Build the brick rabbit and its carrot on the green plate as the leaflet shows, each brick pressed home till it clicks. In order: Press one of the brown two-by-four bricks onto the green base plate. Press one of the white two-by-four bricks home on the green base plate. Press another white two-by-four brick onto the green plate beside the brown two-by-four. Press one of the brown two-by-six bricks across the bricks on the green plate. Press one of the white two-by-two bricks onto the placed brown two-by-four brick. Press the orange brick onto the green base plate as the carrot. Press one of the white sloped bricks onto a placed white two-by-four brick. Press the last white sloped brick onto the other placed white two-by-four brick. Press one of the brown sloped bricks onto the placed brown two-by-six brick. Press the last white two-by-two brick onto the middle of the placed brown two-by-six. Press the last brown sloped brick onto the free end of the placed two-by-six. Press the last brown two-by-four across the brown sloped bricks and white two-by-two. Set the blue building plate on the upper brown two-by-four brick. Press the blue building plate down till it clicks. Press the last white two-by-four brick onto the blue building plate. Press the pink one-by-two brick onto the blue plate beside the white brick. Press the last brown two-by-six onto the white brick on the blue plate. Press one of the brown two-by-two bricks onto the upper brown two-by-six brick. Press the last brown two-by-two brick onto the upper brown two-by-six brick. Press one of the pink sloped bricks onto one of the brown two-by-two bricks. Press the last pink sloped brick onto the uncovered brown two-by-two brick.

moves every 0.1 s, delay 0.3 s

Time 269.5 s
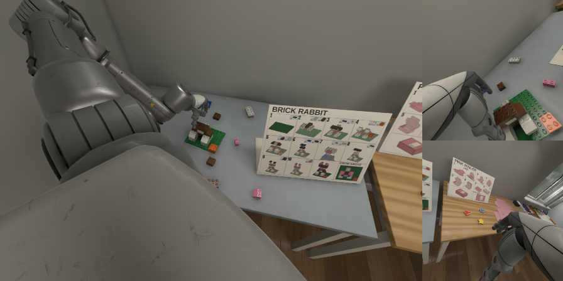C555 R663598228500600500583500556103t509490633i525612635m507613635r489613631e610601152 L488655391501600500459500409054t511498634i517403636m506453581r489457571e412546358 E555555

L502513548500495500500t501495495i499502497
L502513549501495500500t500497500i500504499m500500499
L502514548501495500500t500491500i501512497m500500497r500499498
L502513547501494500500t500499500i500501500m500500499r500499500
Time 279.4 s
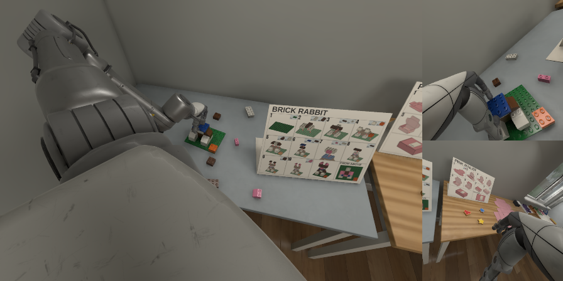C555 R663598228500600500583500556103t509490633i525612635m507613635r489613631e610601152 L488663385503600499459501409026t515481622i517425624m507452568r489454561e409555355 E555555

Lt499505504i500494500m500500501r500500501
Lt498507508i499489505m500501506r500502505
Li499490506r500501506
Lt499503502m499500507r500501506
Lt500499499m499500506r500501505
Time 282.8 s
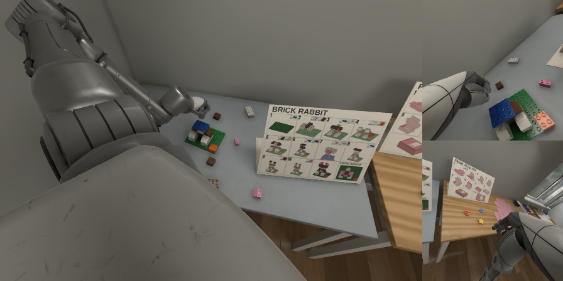C555 R663598228500600500583500556103t509490633i525612635m507613635r489613631e610601152 L488655385503600499459501409002t528411602i519388635m504397635r483385629e410546356 E555555

Lt499505498i500503499
Li501505499m500500497r500500494
Li501505499m500500498
L499501499500500501500
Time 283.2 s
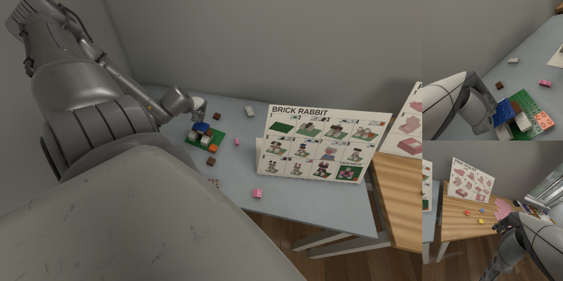C555 R663598228500600500583500556103t509490633i525612635m507613635r489613631e610601152 L488655385503600499459501409000t523451587i518443636m507453582r489457577e410546356 E555555

L499503498
L499505498501500502500
L499506498501500502500
L499505499501500502500
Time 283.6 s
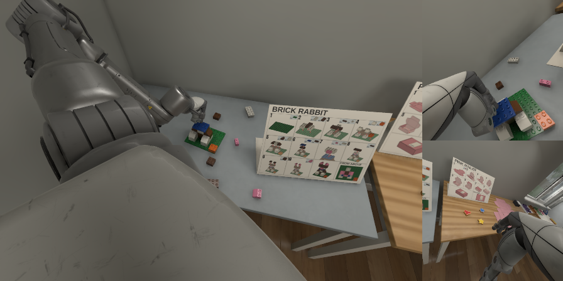C555 R663598228500600500583500556103t509490633i525612635m507613635r489613631e610601152 L487656385503600499459500409000t522452587i519448635m507453580r489457572e410546356 E555555

L499504499
L500505499
L500506499
L500506499
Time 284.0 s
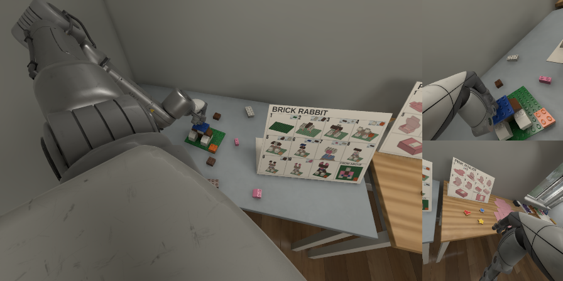C555 R663598228500600500583500556103t509490633i525612635m507613635r489613631e610601152 L487658385500600500459500409000t522452587i519449634m507453580r489457572e410549356 E555555

L499507498i500499500
L499509498i499498501e502510500
L499511498e502511500
L498513498e500511499
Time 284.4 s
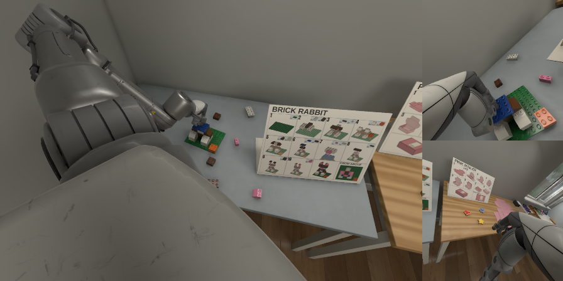C555 R663598228500600500583500556103t509490633i525612635m507613635r489613631e610601153 L487660385500600501459501409000t522452587i519450634m507453580r489457572e410552356 E555555

L498514496i499495502e501513499
L498514496i499493503
L498512495i498491503
L498508496
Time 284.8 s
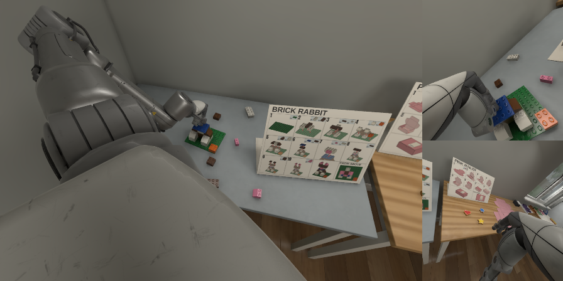C555 R664598228500600500583500556103t509490633i525612635m507613635r489613631e610602153 L488661387501600501459502409000t522452587i519453633m507453580r489457572e411553357 E555555

L498503496i498491503
L498497497
L498490498
L499485499i499495501
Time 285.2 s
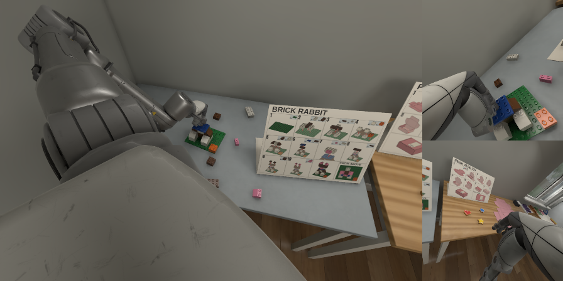C555 R664598228500600500583500556103t509490633i525612635m507613635r489613631e610602153 L488661386500600501459501409000t522452587i519451634m507453580r489457572e411553357 E555555

L499484498i500502499
L499487498i501504499
L500491498i500501500
L500495500
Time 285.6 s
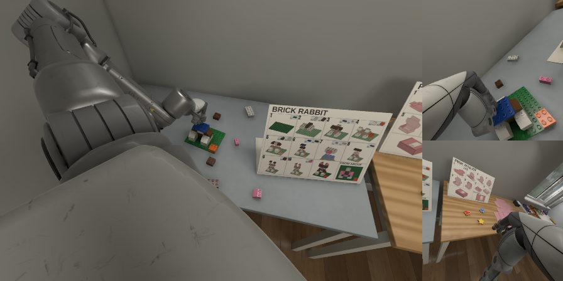C555 R663598228500600500583500556103t509490633i525612635m507613635r489613631e610601152 L487657385500600500459500409000t522452587i518445635m507453580r489457572e411549356 E555555

hold
hold
hold
Lt500500502i500497501m500500501
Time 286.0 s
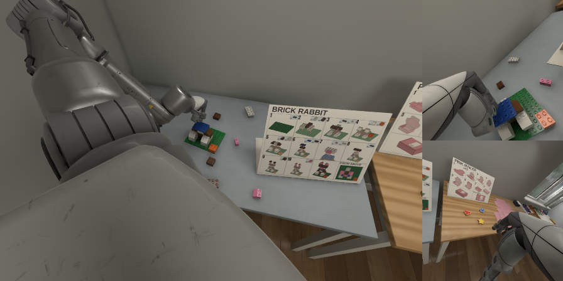C555 R663598228500600500583500556103t509490633i525612635m507613635r489613631e610601152 L487654385500600500459500409000t522452587i519448634m507453580r489457572e411545357 E555555

Lt498501518i499482504m500499512
Lt493519540i501461504m499488534
Lt489543542i505453501m499457549
Lt489553525i505459497m501443538
Li506473495m501457518
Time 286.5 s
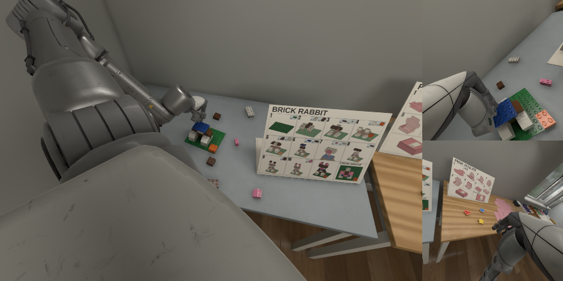C555 R663598228500600500583500556103t509490633i525612635m507613635r489613631e610601152 L487654385500600500459500409000t521453600i518438637m506453589r489457572e411545357 E555555

Lt497517498m501474502
Lt499506498
hold
L499497499t501495501i500500499m500505500
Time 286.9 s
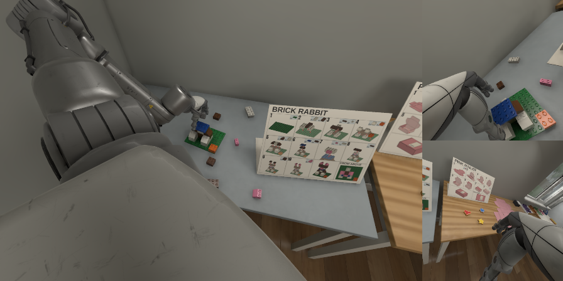C555 R663598228500600500583500556103t509490633i525612635m507613635r489613631e610601152 L487654385500600500459500409092t510504635i524393636m506399636r489457572e411545357 E555555

L499493499t501491501i500504499m500510500
L501489500500501500500t502489501i500506499m500512500
L504486502500503500500t502490500i500507499m500511500
L509487505500507500500t502490500i500507500m500511500
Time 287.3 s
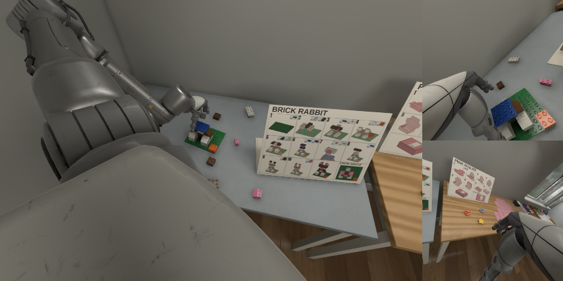C555 R663598228500600500583500556103t509490633i525612635m507613635r489613631e610601152 L487653385500600500459500409098t509507634i525393636m507392635r489457572e411543357 E555555

L515492509500512500500t502490500i500509500m500511500
L520499512500515500500t502489500i500510500m500510500
L523505513500517500500t502490500i500510500m500510500
L524508515500518500500t502491500i500510500m500505500
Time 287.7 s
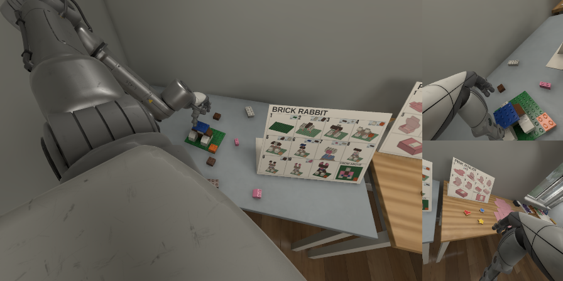C555 R663598228500600500583500556103t509490633i525612635m507613635r489613631e610601152 L490649387500600500453500412072t511493634i525402636m507407635r489457572e413539358 E555555

L526509516500519499500t500498500i500510500m500505500
L528510517500519499500t500498500i500505500
L530511518500519500500t500498500m500502500
L532511519500519500500t501484497i500507498m500507498r500499498
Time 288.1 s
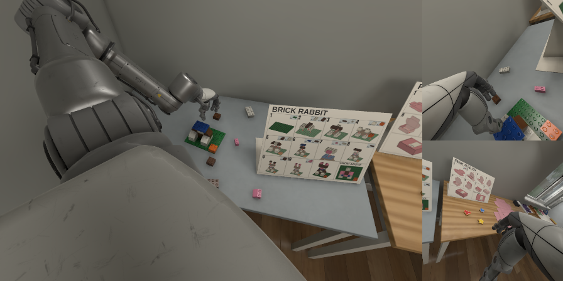C555 R663598228500600500583500556103t509490633i525612635m507613635r489613631e610601152 L499651393499600500433499426048t513481634i525416636m506417635r489457572e416546360 E555555

L534511520501518499500t500499500i500501500m500501500r500499500
L535512522501517499500t500503501m500499501
L538513523500517500500t499506501r500500501
L541513525500515500500
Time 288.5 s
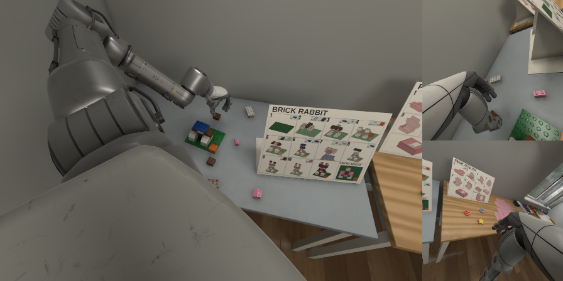C555 R663598228500600500583500556103t509490633i525612635m507613635r489613631e610601152 L510656399499600499417499444038t514476634i525421635m506422635r489457571e423552364 E555555

L544513526501513500500
L544515527501510500500
L543515527501509500500e572509509
L538514524501507500500e563516502
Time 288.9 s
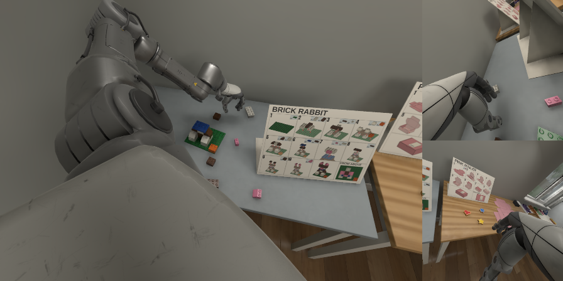C555 R663598228500600500583500556103t509490633i525612635m507613635r489613631e609601152 L526662409500600499406500465041t514478634i525420636m506421636r489456571e442555372 E555555

L530515518501505501500
L520513512
L510509506501501500500
L503505502
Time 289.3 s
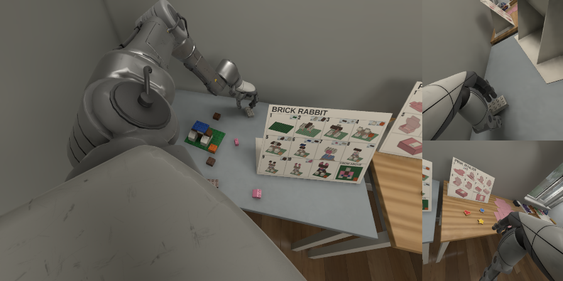C555 R663598227500600500583500556103t509490633i525612635m507613635r489613631e609601152 L543668420500600499403500478041t514478634i525420636m506421636r489456572e469558376 E555555

hold
hold
hold
hold
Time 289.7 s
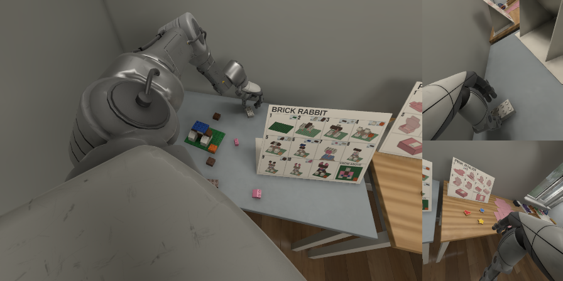C555 R663598227500600500583500556103t509490633i525612635m507613635r489613631e609601152 L549673424500600500402500480041t514478634i525420636m506421636r489456572e479564375 E555555

hold
L499502498
L499506498
L499510498
L499511499
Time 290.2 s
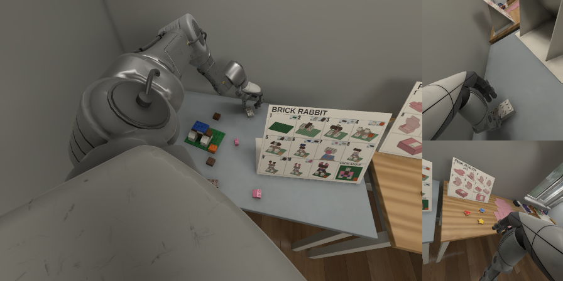C555 R663598227500600500583500556103t509490633i525612635m507613635r489613631e609601152 L549673424500600500402500480041t514478634i525420636m506421636r489456572e479564375 E555555

L499511498
L499509499
L500507498
L500504499
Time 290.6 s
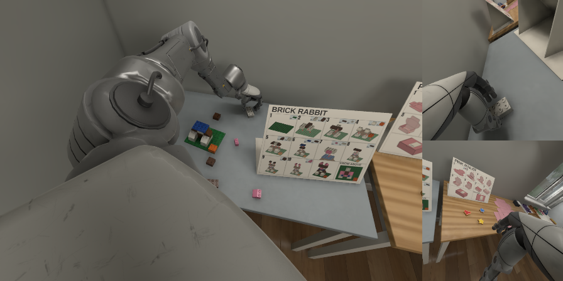C555 R663598227500600500583500556103t509490633i525612635m507613635r489613631e609601152 L549678424500600500402500480041t514478634i525420636m506421636r489456572e480568374 E555555

L499501499
hold
hold
hold
